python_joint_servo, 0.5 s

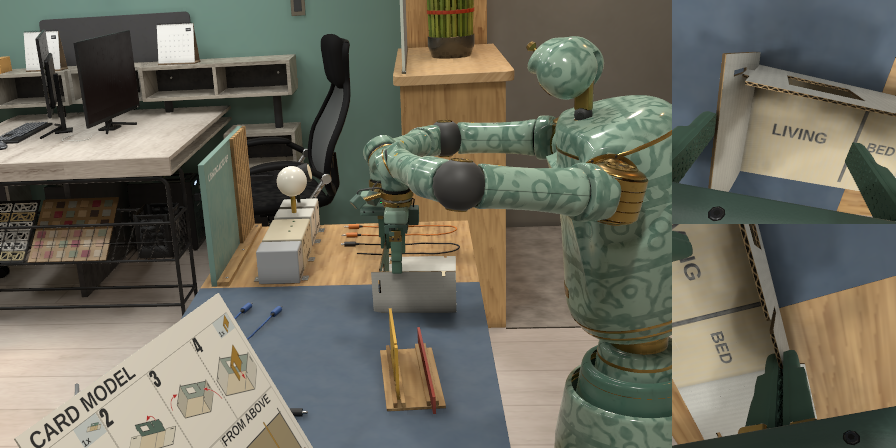R joints 104 20 -85 86 -130 115 120, 563 -67 92, 1 0 -100, 100 -2 1, 2. L joints 118 26 -99 98 131 -100 100, 527 88 113, 1 -2 -100, -3 -100 2, 110. Torso joints 190. Base. Camera 439 1790 740, 12 -94 -30, -99 -11 -6
right.servo_j([1.815, 0.342, -1.486, 1.504, -2.274, 2.006, 2.090])
right.gripper.move(0.002)
left.servo_j([2.055, 0.460, -1.735, 1.718, 2.285, -1.749, 1.748])
left.gripper.move(0.110)
torso.move(0.190)
base.move(0.000, 0.000, 0.000)

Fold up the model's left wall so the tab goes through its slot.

right.servo_j([1.811, 0.339, -1.486, 1.504, -2.276, 2.003, 2.096])
right.gripper.move(0.000)
left.servo_j([2.046, 0.424, -1.724, 1.702, 2.282, -1.723, 1.759])
base.move(0.000, 0.000, 0.001)
